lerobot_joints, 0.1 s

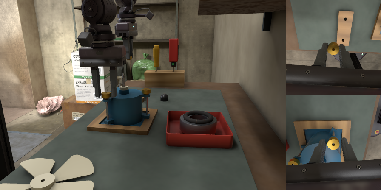R joints 90 13 -126 93 -54 -2 -105, 426 -53 967, 0 0 -100, -100 -7 0, 33. L joints 75 58 -95 111 -76 -14 139, 407 245 1027, 1 0 -100, -4 -100 0, 23. Torso joints 930. Base. Camera 656 -604 1131, -22 93 -29, 98 22 -3
{"right_j1.pos": 90.2, "right_j2.pos": 13.5, "right_j3.pos": -126.1, "right_j4.pos": 93.4, "right_j5.pos": -53.7, "right_j6.pos": -2.2, "right_j7.pos": -104.9, "right_grip.pos": 30, "left_j1.pos": 74.6, "left_j2.pos": 58.1, "left_j3.pos": -94.7, "left_j4.pos": 110.6, "left_j5.pos": -75.6, "left_j6.pos": -14.2, "left_j7.pos": 138.6, "left_grip.pos": 21, "t1.pos": 930.3, "forward.pos": 0.0, "left.pos": 0.0, "turn_left.pos": 0.0}

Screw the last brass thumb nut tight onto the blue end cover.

{"right_j1.pos": 89.9, "right_j2.pos": 13.5, "right_j3.pos": -125.9, "right_j4.pos": 93.3, "right_j5.pos": -53.8, "right_j6.pos": -2.2, "right_j7.pos": -131.0, "right_grip.pos": 30, "left_j1.pos": 73.9, "left_j2.pos": 58.1, "left_j3.pos": -93.9, "left_j4.pos": 110.6, "left_j5.pos": -76.0, "left_j6.pos": -14.4, "left_j7.pos": 138.5, "left_grip.pos": 0, "t1.pos": 930.5, "forward.pos": 0.1, "left.pos": 0.0, "turn_left.pos": 0.0}
